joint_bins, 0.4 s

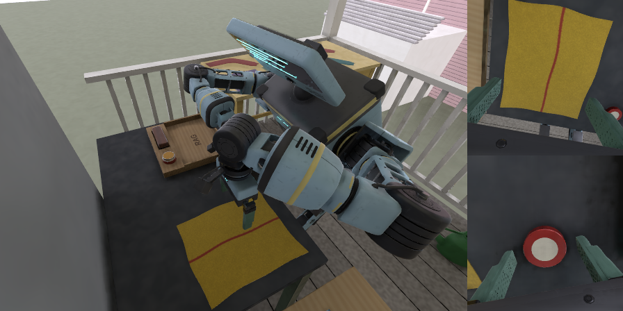R joints 134 23 -99 125 -85 81 -80, 369 -52 27, 0 0 -100, 0 -100 0, 78. L joints 154 42 -97 97 -66 101 -124, 503 220 225, 0 0 -100, 0 -100 0, 110. Torso joints 298. Base. Camera 664 524 706, -33 -66 -68, -90 44 1

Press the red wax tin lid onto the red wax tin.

124 127 125 128 123 126 129 182 128 128 128 128 128 128 128 255 128 128 128 128
